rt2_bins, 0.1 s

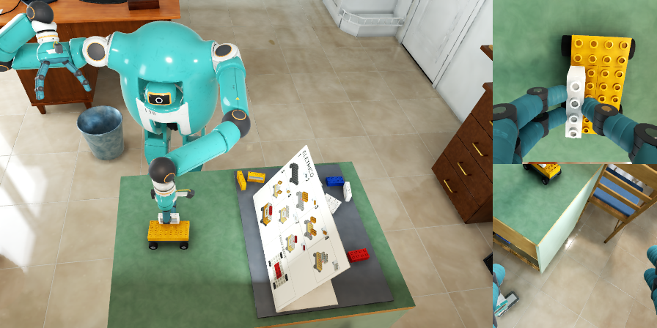R 306 -260 1193, 57 29 -77, 68 -69 25, 126, tips 0 -75 146, 12 74 147, -12 74 147. L 583 103 955, -5 -1 -100, 100 8 -5, 9, tips 0 13 145, 12 -13 146, -12 -13 146. Base. Camera 1227 301 1964, -66 3 -75, -4 100 8

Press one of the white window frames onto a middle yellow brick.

0 128 128 128 128 128 128 0 128 128 128 128 128 128 128 128 128 128 128 127 128 128 128 255 128 128 128 128 128 128 128 128 128 128 128 128
